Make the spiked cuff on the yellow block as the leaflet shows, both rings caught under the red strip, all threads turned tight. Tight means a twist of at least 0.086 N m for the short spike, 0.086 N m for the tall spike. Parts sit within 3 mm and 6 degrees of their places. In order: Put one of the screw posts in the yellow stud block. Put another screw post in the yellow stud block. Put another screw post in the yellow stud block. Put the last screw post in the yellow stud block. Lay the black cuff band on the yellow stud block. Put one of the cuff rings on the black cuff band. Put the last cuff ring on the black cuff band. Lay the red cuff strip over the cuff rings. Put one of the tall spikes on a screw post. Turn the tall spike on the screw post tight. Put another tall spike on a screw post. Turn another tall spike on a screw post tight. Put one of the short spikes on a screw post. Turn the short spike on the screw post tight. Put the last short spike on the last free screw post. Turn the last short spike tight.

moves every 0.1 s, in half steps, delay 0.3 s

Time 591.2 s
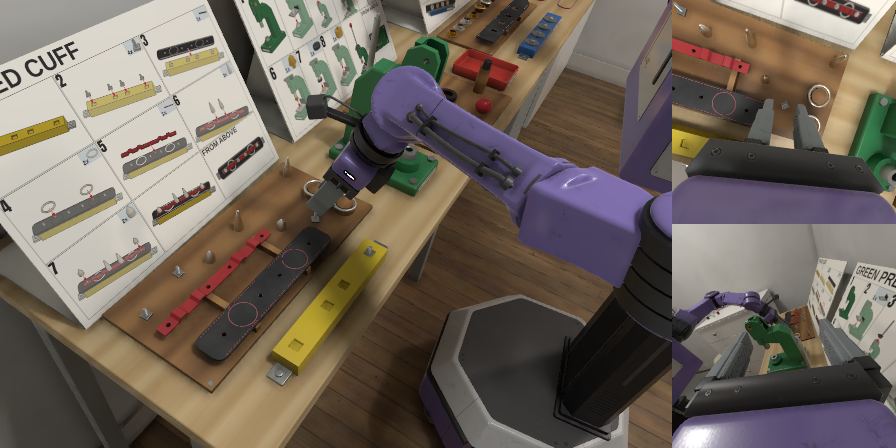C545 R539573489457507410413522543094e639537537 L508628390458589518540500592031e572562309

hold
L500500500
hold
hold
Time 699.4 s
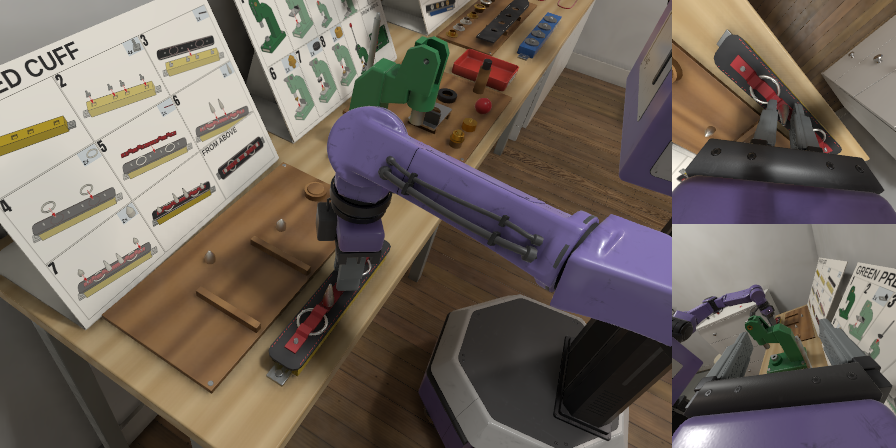C545 R539573489457507410413522543094e639537537 L518632357500600500510500401022e581567303

L500500500500364500500
L502500500500364500500
L502500500500364500500
L500500500500364500500
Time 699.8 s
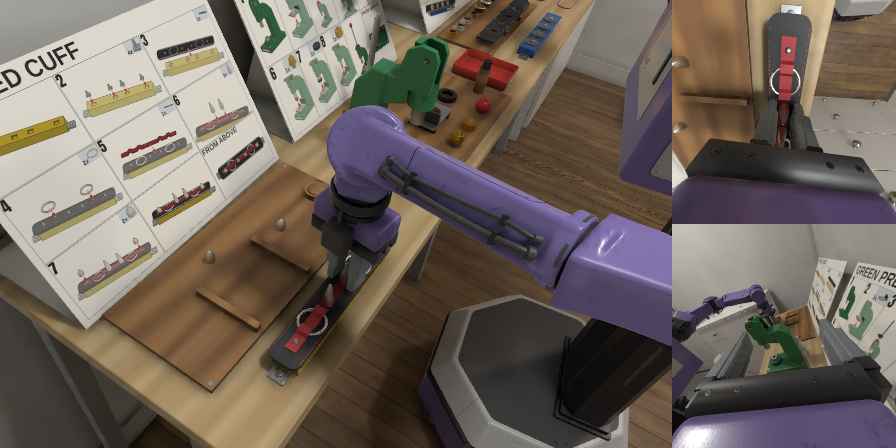C545 R539573489457507410413522543094e639537537 L518632357500600500585500447022e580567303

L500500500500364500500
L500500500500364500500
L500500500500364500500
L500498500500364500500
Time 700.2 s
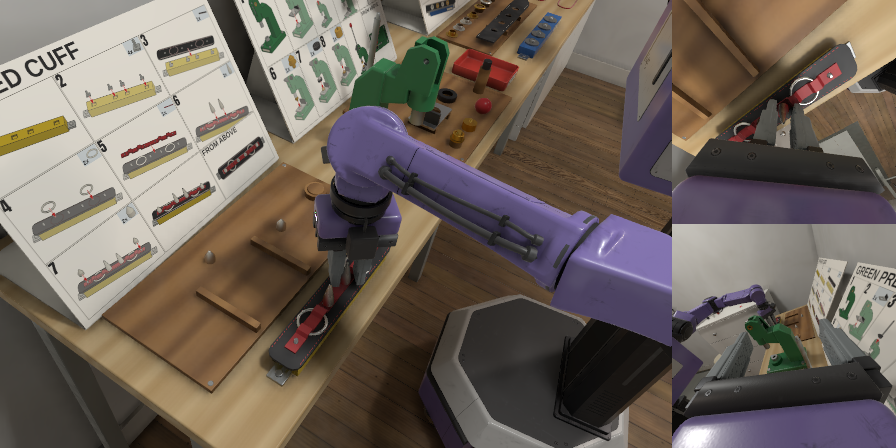C545 R539573489457507410413522543094e639537537 L518632357500600500599500517022e581567303

L500498500500364500500
L500500500500364500500
L500500500498364500500
L500500500498364500500
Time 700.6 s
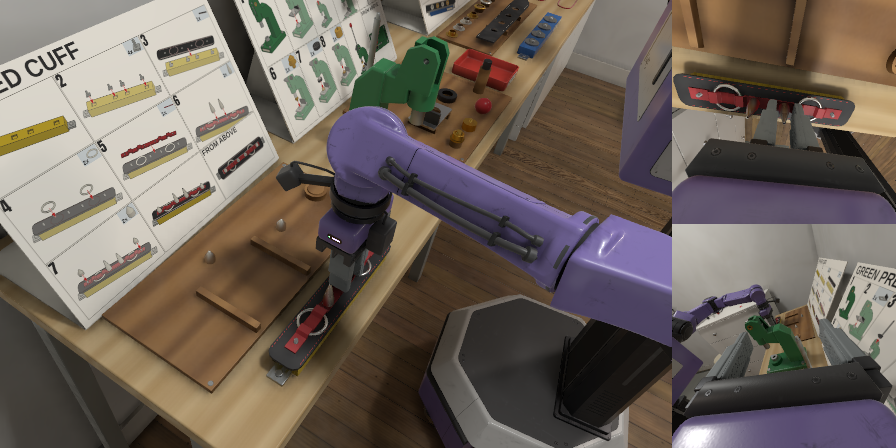C545 R539573489457507410413522543094e639537537 L518632357500600500545500589022e581567303

L500500500500364500500
L500500500500364500500
L500500500500364500500
L500500500500364500500
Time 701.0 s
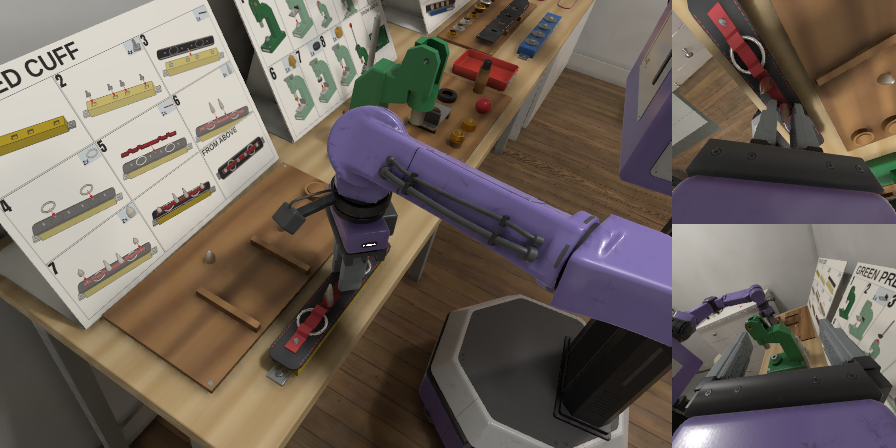C545 R539573489457507410413522543094e639537537 L518632357500600500474500597022e581567303

L500500500500362500500
L500500500500362500500
L500500500500364500500
L500500500500364500500
